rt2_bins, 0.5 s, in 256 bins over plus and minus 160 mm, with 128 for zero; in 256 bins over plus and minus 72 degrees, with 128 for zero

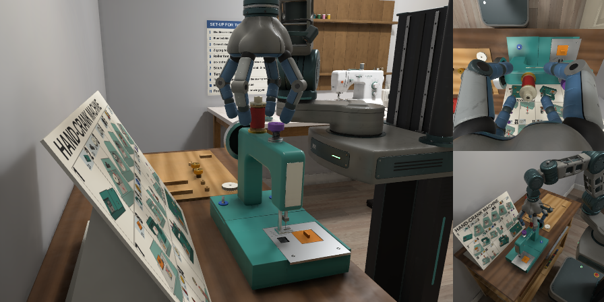R 435 228 232, 0 0 -100, 70 71 0, 84, tips 0 -52 158, 51 0 158, 0 51 158, -51 0 158. Base. Camera 657 812 324, -26 -93 -26, -96 27 0

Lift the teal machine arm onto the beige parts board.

0 128 128 113 128 128 128 122 128 128 128 128 128 128 128 128 128 128 128 128 128 128 128
